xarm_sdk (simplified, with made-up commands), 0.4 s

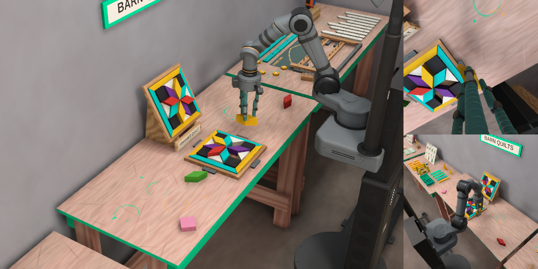R 499 78 120, 0 0 -100, 19 -98 0, 44. Base. Camera -423 1917 1377, 44 -70 -55, -85 -53 0
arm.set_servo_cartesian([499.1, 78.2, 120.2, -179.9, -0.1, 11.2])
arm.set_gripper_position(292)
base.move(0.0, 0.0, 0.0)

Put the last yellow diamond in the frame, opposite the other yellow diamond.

arm.set_servo_cartesian([478.8, 171.0, 120.2, -179.8, 0.1, -6.0])
arm.set_gripper_position(256)
